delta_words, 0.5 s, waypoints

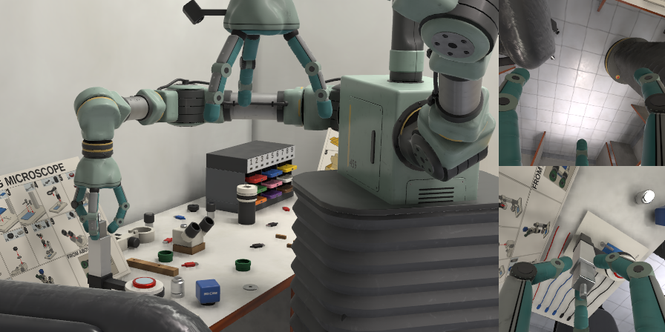R -294 456 1521, -2 100 1, 87 2 -49, 37, tips 0 -23 145, 23 13 145, -26 13 147. L 16 132 995, 1 100 0, -25 0 97, 142, tips 0 82 147, 71 -41 147, -71 -41 147. Base. Camera 638, 0 21 98, 100 -2 0

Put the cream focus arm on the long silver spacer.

R right 51 up 76 away 67 ccw 8 open 62t500466502i527517502m477515500 L right 1 B500500500
